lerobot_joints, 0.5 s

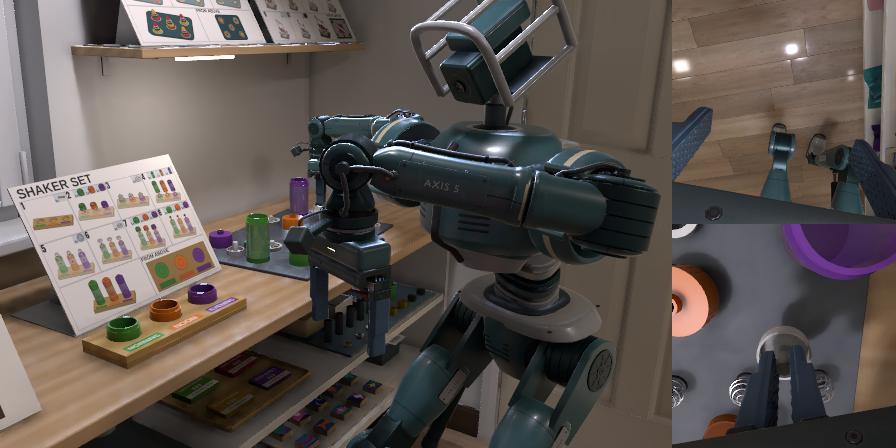R joints 85 136 -93 63 95 -85 -22, -95 -752 78, -1 -1 -100, -78 -63 1, 11. L joints 107 41 -93 88 102 -98 48, 502 212 199, 0 0 -100, 0 -100 0, 110. Torso joints 275. Base. Camera 953 837 558, -55 -79 -28, -82 57 1
{"right_j1.pos": 85.2, "right_j2.pos": 136.3, "right_j3.pos": -93.2, "right_j4.pos": 63.3, "right_j5.pos": 95.4, "right_j6.pos": -85.5, "right_j7.pos": -22.3, "right_grip.pos": 10, "left_j1.pos": 106.9, "left_j2.pos": 41.0, "left_j3.pos": -93.4, "left_j4.pos": 87.9, "left_j5.pos": 102.5, "left_j6.pos": -98.1, "left_j7.pos": 47.5, "left_grip.pos": 100, "t1.pos": 275.3, "forward.pos": 0.0, "left.pos": 0.0, "turn_left.pos": 0.0}

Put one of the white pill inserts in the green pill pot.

{"right_j1.pos": 79.8, "right_j2.pos": 139.6, "right_j3.pos": -85.2, "right_j4.pos": 90.7, "right_j5.pos": 97.5, "right_j6.pos": -88.3, "right_j7.pos": 2.3, "right_grip.pos": 0, "left_j1.pos": 106.9, "left_j2.pos": 41.0, "left_j3.pos": -93.4, "left_j4.pos": 87.9, "left_j5.pos": 102.5, "left_j6.pos": -98.1, "left_j7.pos": 47.5, "left_grip.pos": 100, "t1.pos": 275.3, "forward.pos": -0.2, "left.pos": -0.1, "turn_left.pos": 0.0}
